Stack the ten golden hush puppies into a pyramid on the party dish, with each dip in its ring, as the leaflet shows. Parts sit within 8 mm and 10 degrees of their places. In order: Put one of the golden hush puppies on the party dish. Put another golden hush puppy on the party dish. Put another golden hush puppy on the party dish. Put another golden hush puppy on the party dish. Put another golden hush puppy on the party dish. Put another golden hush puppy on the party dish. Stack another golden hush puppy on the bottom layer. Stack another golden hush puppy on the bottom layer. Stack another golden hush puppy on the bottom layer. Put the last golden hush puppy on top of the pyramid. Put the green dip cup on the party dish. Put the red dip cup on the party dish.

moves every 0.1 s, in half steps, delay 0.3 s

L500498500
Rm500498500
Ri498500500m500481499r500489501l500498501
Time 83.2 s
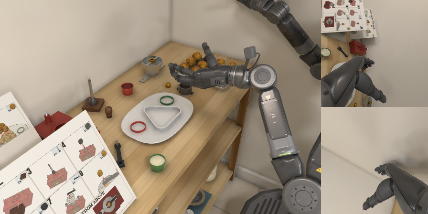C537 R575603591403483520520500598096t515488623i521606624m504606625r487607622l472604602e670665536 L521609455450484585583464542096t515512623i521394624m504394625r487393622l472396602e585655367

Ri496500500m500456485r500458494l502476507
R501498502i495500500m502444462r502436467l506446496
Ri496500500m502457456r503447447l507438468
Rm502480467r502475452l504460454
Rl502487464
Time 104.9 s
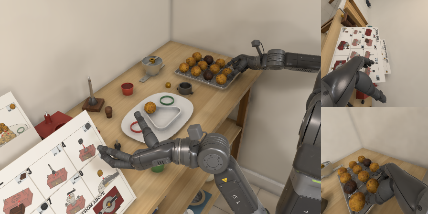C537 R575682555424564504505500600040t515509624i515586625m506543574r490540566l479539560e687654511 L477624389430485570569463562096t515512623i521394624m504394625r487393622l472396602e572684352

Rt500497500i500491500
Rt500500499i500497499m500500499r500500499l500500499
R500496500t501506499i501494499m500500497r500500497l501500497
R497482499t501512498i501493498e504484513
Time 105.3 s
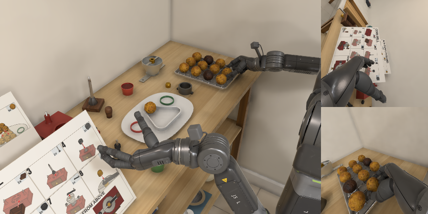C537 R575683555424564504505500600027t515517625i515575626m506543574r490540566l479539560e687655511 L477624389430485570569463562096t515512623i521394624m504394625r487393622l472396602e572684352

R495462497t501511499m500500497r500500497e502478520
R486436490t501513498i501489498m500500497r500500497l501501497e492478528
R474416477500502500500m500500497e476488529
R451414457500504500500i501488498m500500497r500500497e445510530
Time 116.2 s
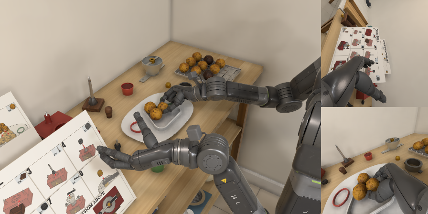C537 R502682492427564478471500596025t516519624i515573625m506545563r490542556l478542551e619674495 L476624389430486570569463562096t515512623i521394624m504394625r487393622l472396602e572684352

Rt500506499i501494499
R501498502t499500500i500501500
Rt500499500
Rt500498500i500502500
Rt500498500i500502500
Rt500498500i500503500
R500496500t499492500i500509500m500499504r500500503l500499503
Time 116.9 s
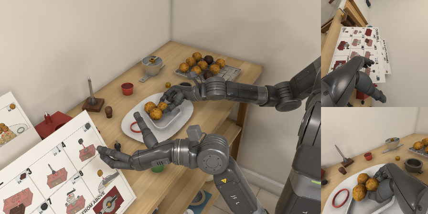C537 R502682492427565477471500596028t516517624i515574625m506545563r490542556l478542551e619674495 L476624389430485570569463562096t515512623i521394624m504394625r487393622l472396602e572684352

R500490500t499487500i500514500m500498507r500499504
R500476500t499483500i500517500m500498507r500497504l501498506
R506464505t499484500i500516500m500499507r500499505l500499503
R525458526498506501500t499490500
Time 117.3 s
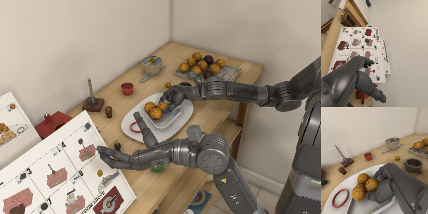C537 R502682492427565478471500596035t516512624i515580625m506545565r490542558l478541552e619674495 L476624389430485570569463562096t515512623i521394624m504394625r487393622l472396602e572684352

R545462549498516501500t500496500m500501503r500500504l500500502e524496522
R556472558496526499500r500500502
R556480556494534500500m500500501r500500502
R552486551492538501500r500500502l500500502
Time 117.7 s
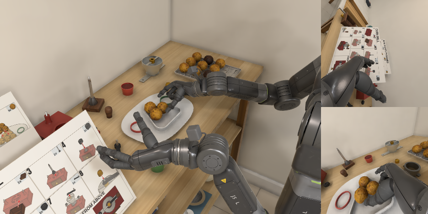C537 R505676495426564479473501596062t515494624i515599625m506543573r490541563l478540556e620674498 L476624389430485570569463562096t515512623i521394624m504394625r487393622l472396602e572684352

R549488549492540501500
R547490550492540501500e507508489
R550492551492540501500l501500501e504506492
R550492553494540500500e502504493
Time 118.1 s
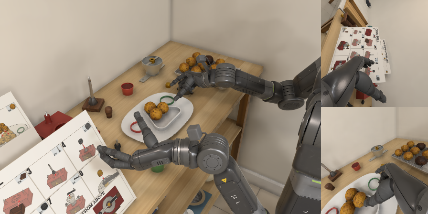C537 R516672506423564493495505600062t515494624i515599625m506543574r490540566l478539558e624675496 L476624389430485570569463562096t515512623i521394624m504394625r487393622l472396602e572684352

R550492551494540500500e499504492
R548492552492540501500
R548494552492540501500
R548494552492540501500
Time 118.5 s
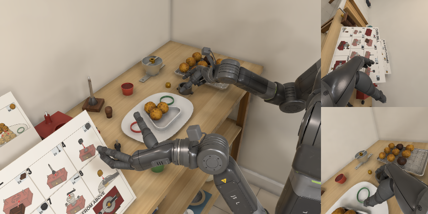C537 R525670517423563511522510597062t515494624i515599625m506543574r490540566l479539560e625676495 L476624389430485570569463562096t515512623i521394624m504394625r487393622l472396602e572684352

R548494552494540500500
R548496552494540500500e490496503
R546496553494540500500e492494507
R547496554492540501500e490494507
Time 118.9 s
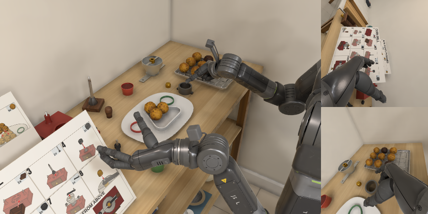C537 R535669528428564528547516587062t515494624i515599625m506543574r490540566l479539560e623677493 L476624389430485570569463562096t515512623i521394624m504394625r487393622l472396602e572684352

R547498554492540501500
R546498553492540501500
R546500553494538500500
R546500553494538500500
